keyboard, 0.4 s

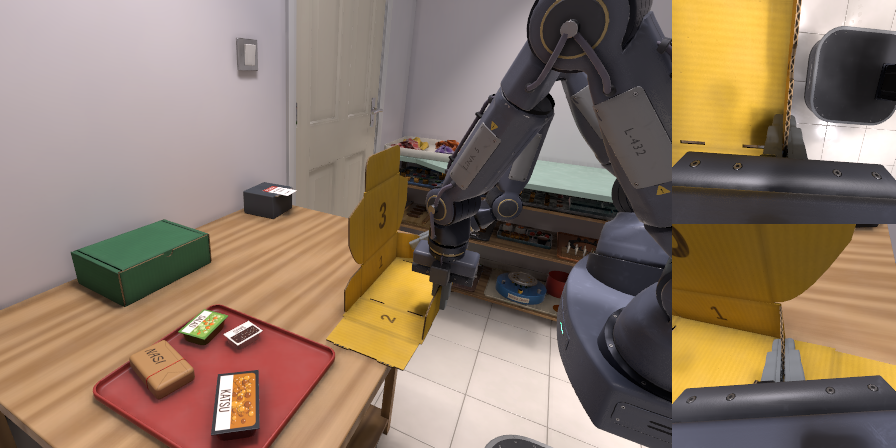R 213 398 857, -82 55 12, 16 2 99, 2. L 225 423 643, 8 98 15, 88 0 -48, 3. Base. Camera 1226, 2 38 92, 100 -4 0

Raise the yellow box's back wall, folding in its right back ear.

R> a1 x2 L> z21
